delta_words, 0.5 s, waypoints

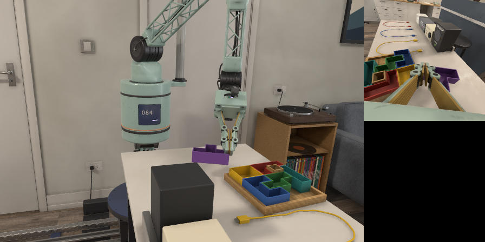R 171 331 878, -11 58 -80, -99 -1 12, 2. Camera 455, 1 26 96, 100 -3 0

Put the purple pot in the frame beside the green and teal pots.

R right 180 down 1 near 63 ccw 19 tipright 1 close 1
